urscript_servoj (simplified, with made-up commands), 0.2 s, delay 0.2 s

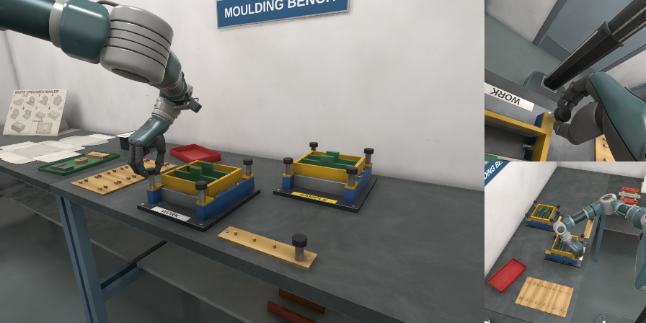R joints 63 48 -85 87 103 -100 -134, 415 -217 103, -4 4 -100, -99 15 4, 20, tips 15 27 124, 23 63 125, 6 62 125, -10 43 56, -22 42 51. Torso joints 792. Base. Camera -40 -820 347, 79 54 -30, 56 -83 -3
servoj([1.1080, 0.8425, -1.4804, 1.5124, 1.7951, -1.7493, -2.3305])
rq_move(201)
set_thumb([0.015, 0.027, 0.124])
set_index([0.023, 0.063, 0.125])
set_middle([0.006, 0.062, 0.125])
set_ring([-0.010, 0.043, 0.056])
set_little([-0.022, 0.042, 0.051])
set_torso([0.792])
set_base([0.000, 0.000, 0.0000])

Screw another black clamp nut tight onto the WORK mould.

servoj([1.0356, 0.9967, -1.4074, 1.5705, 1.9482, -1.4461, -1.8739])
rq_move(241)
set_thumb([0.016, 0.045, 0.118])
set_index([0.022, 0.054, 0.122])
set_middle([0.006, 0.052, 0.121])
set_ring([-0.010, 0.043, 0.055])
set_little([-0.021, 0.042, 0.051])
set_torso([0.791])
set_base([0.000, 0.000, -0.0002])
